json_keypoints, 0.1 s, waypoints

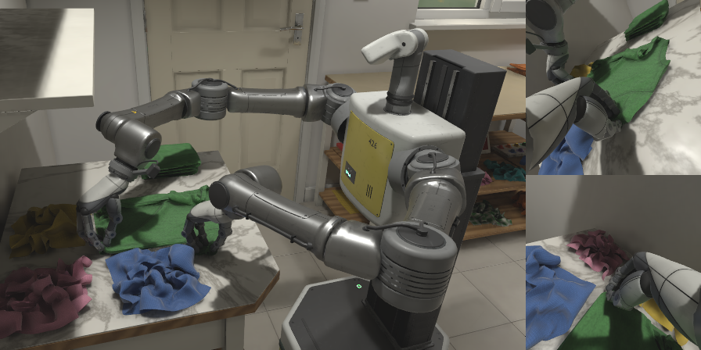R 785 61 829, -1 19 -98, 97 24 3, 0, tips 18 48 132, 25 62 136, 6 60 134, -11 56 131. L 564 115 816, 4 -4 -100, -70 71 -6, 13, tips 17 -39 132, 24 -66 134, 6 -71 134, -11 -68 132. Base. Camera 739 922 1457, -30 -82 -49, -95 31 5
{"right": {"points": [786.8, 38.5, 946.5, 775.3, 58.6, 828.3, 794.7, 63.5, 828.9], "thumb": [18.2, 47.6, 132.3], "index": [24.7, 61.8, 135.8], "middle": [6.2, 59.6, 134.0], "ring": [-11.1, 55.5, 131.5]}, "left": {"points": [559.2, 119.6, 935.9, 552.6, 126.9, 815.2, 575.6, 103.5, 817.0], "thumb": [16.9, -39.4, 132.2], "index": [24.2, -66.2, 134.3], "middle": [6.4, -70.7, 134.4], "ring": [-11.1, -67.9, 131.5]}, "base": [0.0, 0.0, 0.000]}

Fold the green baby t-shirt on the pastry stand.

{"right": {"points": [786.3, 39.2, 946.5, 775.8, 59.0, 828.2, 795.2, 63.8, 829.0], "thumb": [19.2, 61.5, 127.2], "index": [22.6, 48.8, 130.7], "middle": [6.1, 55.8, 132.3], "ring": [-11.2, 56.4, 131.5]}, "left": {"points": [559.2, 119.7, 934.6, 557.2, 122.1, 814.2, 571.2, 107.9, 815.4], "thumb": [17.7, -51.5, 128.9], "index": [24.0, -58.9, 132.7], "middle": [6.4, -66.5, 134.1], "ring": [-11.0, -65.9, 131.5]}, "base": [-0.2, 0.0, 0.000]}
